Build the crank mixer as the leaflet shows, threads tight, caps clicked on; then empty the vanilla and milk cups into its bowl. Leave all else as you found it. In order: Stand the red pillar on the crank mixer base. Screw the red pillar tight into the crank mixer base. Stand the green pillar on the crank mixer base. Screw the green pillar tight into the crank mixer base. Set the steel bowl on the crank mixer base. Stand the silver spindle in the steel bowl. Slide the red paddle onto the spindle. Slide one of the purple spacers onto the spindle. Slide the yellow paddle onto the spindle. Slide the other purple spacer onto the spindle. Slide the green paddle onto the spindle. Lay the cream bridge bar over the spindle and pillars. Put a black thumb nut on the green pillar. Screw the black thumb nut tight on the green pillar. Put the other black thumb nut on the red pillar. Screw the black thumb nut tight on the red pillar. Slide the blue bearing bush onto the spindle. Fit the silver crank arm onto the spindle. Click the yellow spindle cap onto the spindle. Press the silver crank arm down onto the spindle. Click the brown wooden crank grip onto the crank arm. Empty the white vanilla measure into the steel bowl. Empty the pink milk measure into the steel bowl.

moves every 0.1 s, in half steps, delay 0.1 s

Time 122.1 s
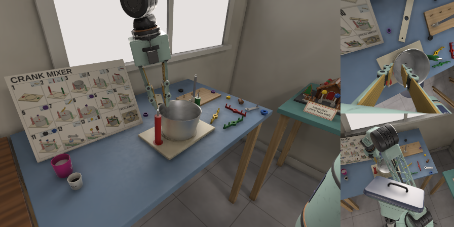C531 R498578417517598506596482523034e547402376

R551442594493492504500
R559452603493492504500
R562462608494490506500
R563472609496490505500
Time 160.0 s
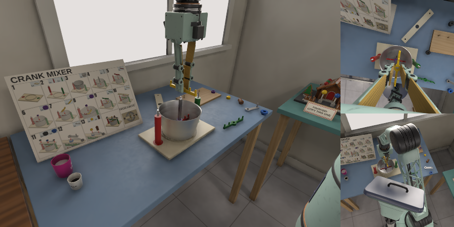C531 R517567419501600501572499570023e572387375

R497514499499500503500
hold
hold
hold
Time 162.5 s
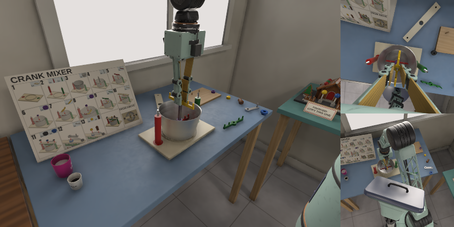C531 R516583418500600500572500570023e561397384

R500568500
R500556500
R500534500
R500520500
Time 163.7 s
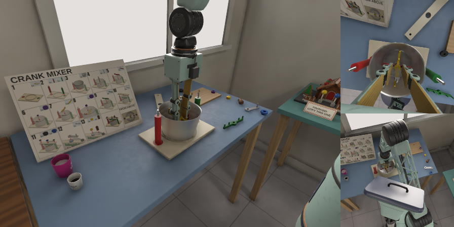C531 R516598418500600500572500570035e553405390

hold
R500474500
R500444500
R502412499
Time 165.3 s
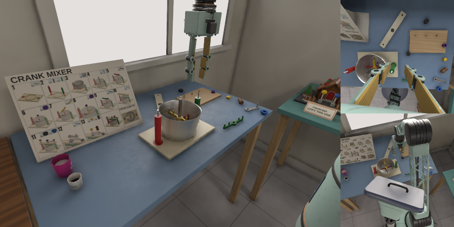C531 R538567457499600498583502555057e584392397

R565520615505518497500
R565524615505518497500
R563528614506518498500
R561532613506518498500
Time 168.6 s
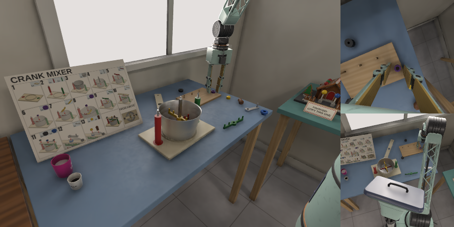C531 R574613522500600500598500522034e596435453

hold
hold
hold
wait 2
R499476498
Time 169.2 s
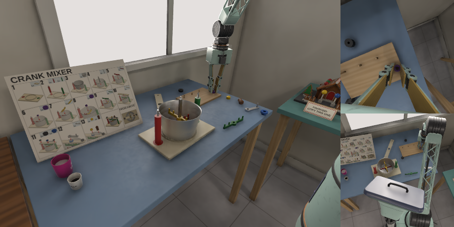C531 R574612522500600500598500522022e596435453

R497450492
R488420474500496500500
R475408457499492498500
R463408436499488498500
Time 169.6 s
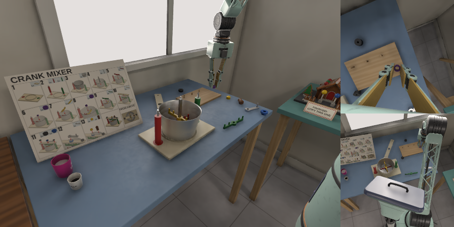C531 R571598518500600501597500524022e596424443

R454416420497484499500
R450430411494484499500
R447438403494484499500
R445446400494484499500
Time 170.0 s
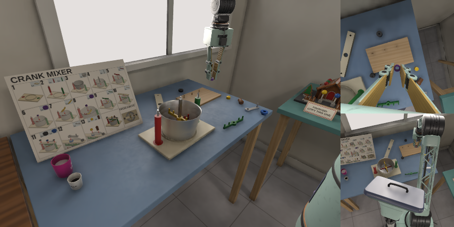C531 R561582499500600502594499535022e592409426

R443450396496484500500
R440456396496484500500
R441460393496484500500
R440464391494484499500
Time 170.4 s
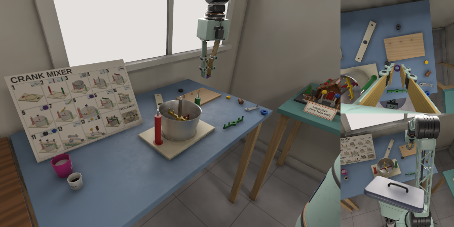C531 R549572477500600503589498546022e587398409

R440470391493484500500
R440474391494484502500
R440476391494484502500
R440478389496484500500
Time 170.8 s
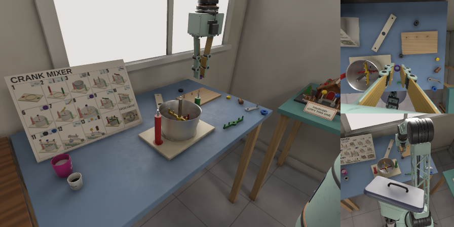C531 R538567457501600502584498554022e583392397

R438484388496484500500
R438490388496484500500
R440496391494486502500
R445506403495488503500
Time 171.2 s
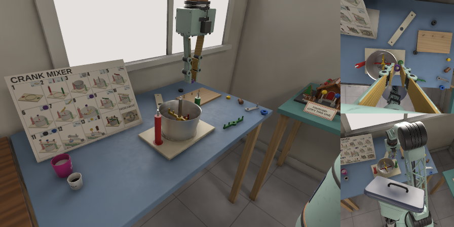C531 R523563431501600502577498564022e577387380

R455514419495492503500
R470522446
R482526469
R492522488
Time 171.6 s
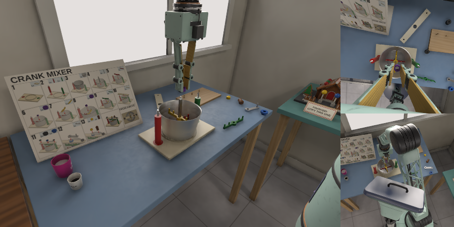C531 R517566419501600502574498567022e573387375

R498514497
R500506500498498501500
hold
R500502500
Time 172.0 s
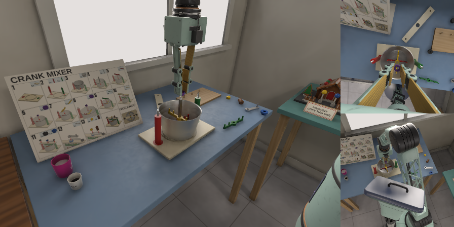C531 R516569418500600500574500568022e570388376

hold
hold
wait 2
R500504500
R500508500
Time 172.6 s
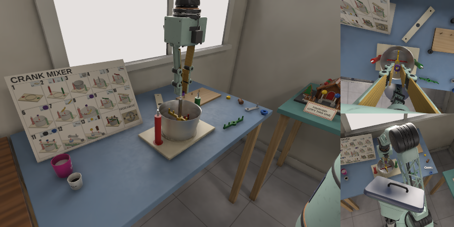C531 R516569418500600500574500568022e570389377

R498512501
R500512500
R500510500
R500510500
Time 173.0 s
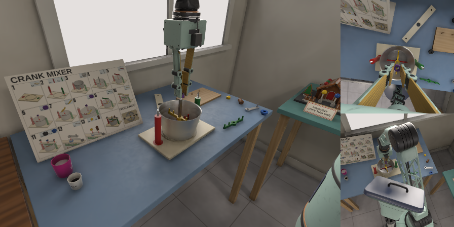C531 R516572418500600500574500568022e569390378

R500510500
R500510500
R500510500
R500510500
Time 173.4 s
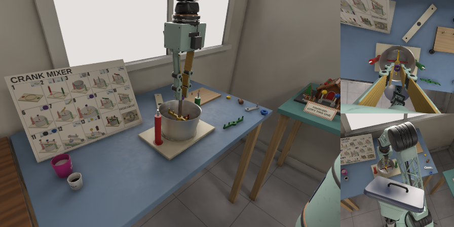C531 R516574418500600500574500568022e568391379

R500510500
R500508500
R498506501
hold
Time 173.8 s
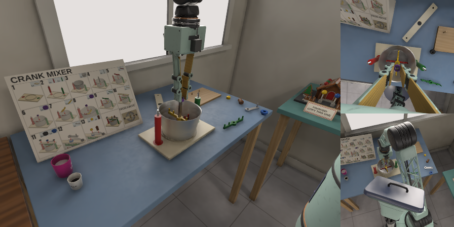C531 R516576418500600500574500568022e566392380

R500500500
hold
R500504500
R500518500
R500538500
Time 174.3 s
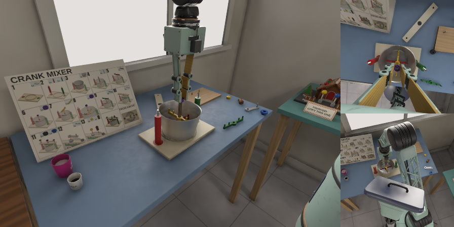C531 R516577418500600500574500568022e566392380

R500558500
R500566500
R500560500
R502544499
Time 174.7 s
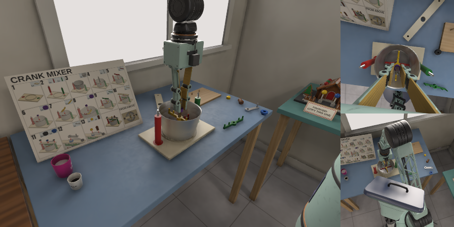C531 R516590418500600499574500568022e557400387

R502528499
R500518500
hold
hold
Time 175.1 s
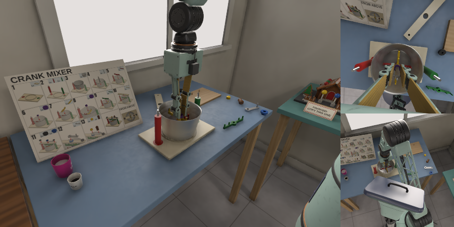C531 R516594418500600500574500568022e555402388

hold
R500500500500500500513
hold
hold
hold
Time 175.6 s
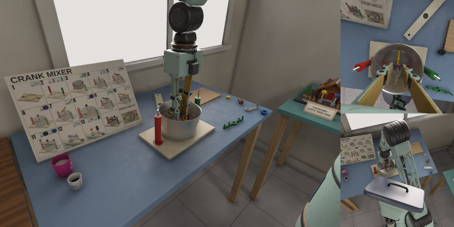C531 R516595418500600500574500568036e555403388

hold
hold
R500476500
R500446500
R502414499
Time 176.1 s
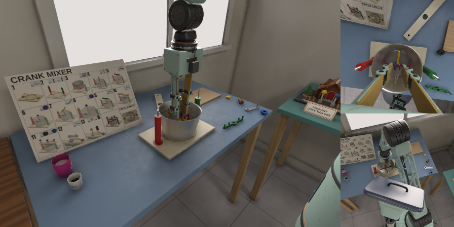C531 R516589418500600500574500568036e558399386

R500402500
R500408500
R507430503499502498500
R528458510499512498500
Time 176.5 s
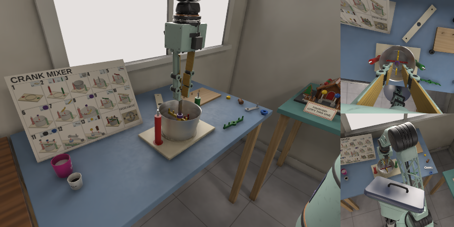C531 R516572418499600500574500568036e568390378

R556476516499524498522
R583494525500544500500
R600510531499564498500
R610520534499574498500
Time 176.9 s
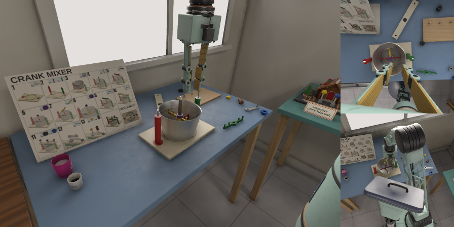C531 R530568422499600500588501548041e577386377

R611528536501576497500
R610536534501578497500
R609542532501578497500
R606550532501576494500
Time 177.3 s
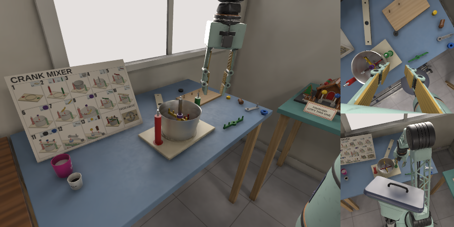C531 R553574430498600499600502492058e587385386

R600556531501576494500
R592568529501576494500
R584574524501574494500
R564578518501562494500
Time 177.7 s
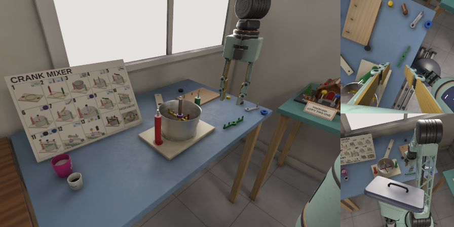C531 R574587436498600499580501440058e594390400

R544574512502548496500
R525560505502528496500
R511544502502512496500
R503526501
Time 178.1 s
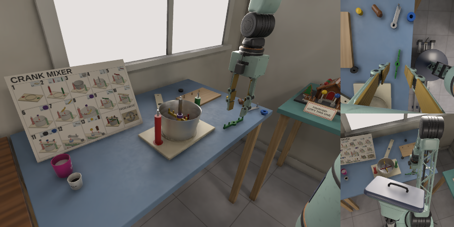C531 R582602438500600499558500419058e592402418

R500516500502500499500
hold
R500502500500500500500
hold
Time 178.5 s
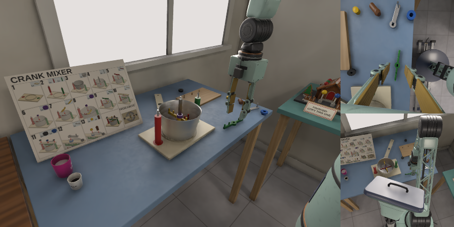C531 R582604439500600500558500419058e591403419

hold
R500520500
R499540498
R497550499
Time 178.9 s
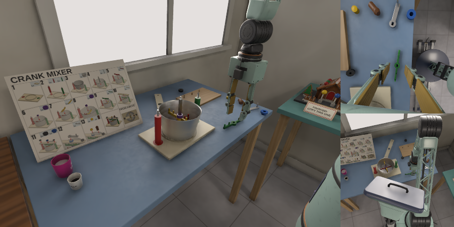C531 R582608439500600500558500418058e589407423

R499542498
R500530500
R500518500
hold
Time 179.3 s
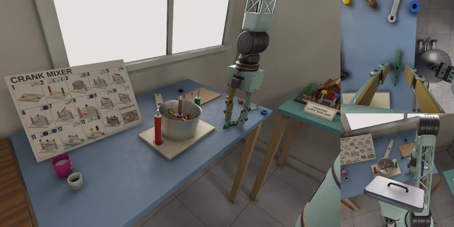C531 R582615438500600500558499418058e586413429

hold
hold
R500500500500500500460
R501502502500500500460
R501502502500500500460
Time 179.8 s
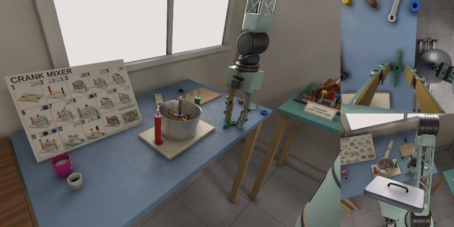C531 R582615438500600500558500418057e586413429

R500500500500500500460
hold
hold
hold
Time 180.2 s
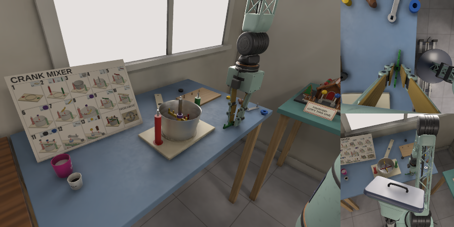C531 R582615438500600500558500418023e586413429

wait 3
R500478500
R496454498
R484424494500498500500
R467408490500496500500
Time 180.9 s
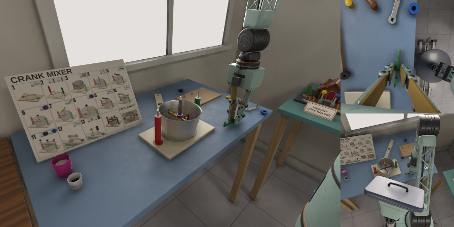C531 R581609438500600500558500418023e589405421

R449400483499494498500
R432406479500494500500
R418418476497494499500
R409424473497494502500
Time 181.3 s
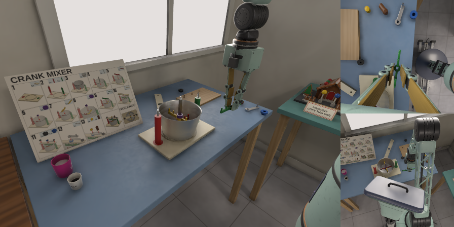C531 R569588435501600501561501421023e588391399

R402436470497492502500
R398442468497492502500
R394448468498494504500
R391454468498494504500
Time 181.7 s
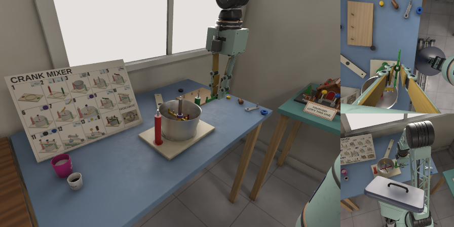C531 R549574428502600501565500424023e583386384

R389462467498494504500
R390468466496494505500
R402482470496494505500
R420494475
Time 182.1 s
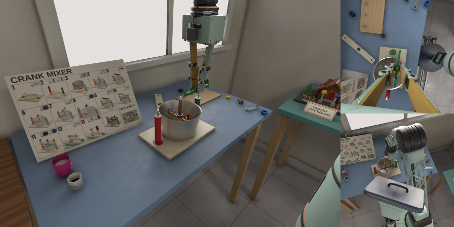C531 R529567422502600501568499426023e578385377

R444510484499498506500
R467518490
R486518497
R496512500
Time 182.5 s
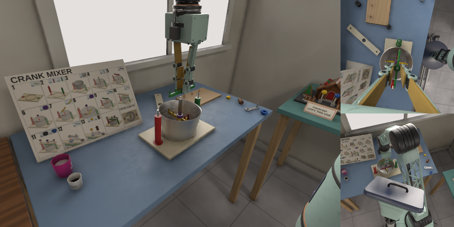C531 R516568418501600500569500428023e571388376

R500506500
R500504500
hold
hold
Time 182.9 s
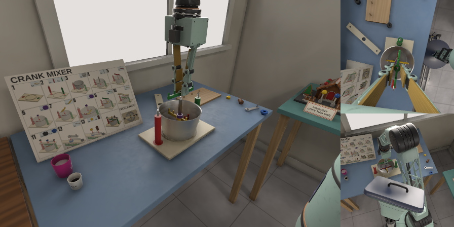C531 R516569418500600500569500428023e570388376

R500504500
R500508500
R500510500500498500500
R500510500
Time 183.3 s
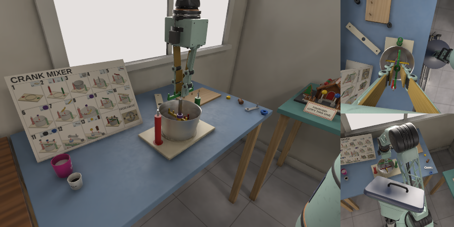C531 R516571418500600500570500428023e570389377

R500510500
R500510500
R500510500
R500510500
